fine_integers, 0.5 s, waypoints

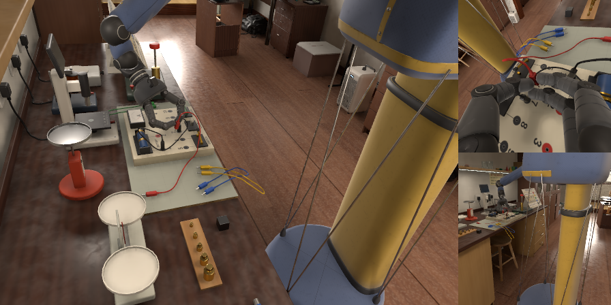R 636 -204 848, -55 55 -63, 82 49 -29, 0, tips 0 -12 162, 15 12 158, -15 -1 157. Base. Camera 734 730 1431, -24 -77 -59, -97 24 9
63603,-20382,84755,-12421,-18885,-2176,0,0,-1243,16197,1517,1164,15829,-1517,-89,15734,0,0,0

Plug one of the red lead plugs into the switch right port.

61341,-19232,83443,-12417,-18756,-2308,0,0,842,14650,1517,-484,15267,-1517,-810,15226,-2,-1,-4
